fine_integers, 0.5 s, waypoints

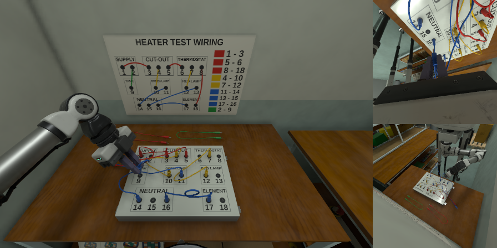R 536 150 214, -12 -47 -87, 96 -27 1, 12. Base. Head 0 39. Camera 255 0 613, 78 0 -63, 0 -100 0
53635,14982,21410,22062,16733,-5679,1174,0,0,0,10,6835

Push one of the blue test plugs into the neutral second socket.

51242,12661,11291,20669,15755,-7620,0,4,2,1,11,6839
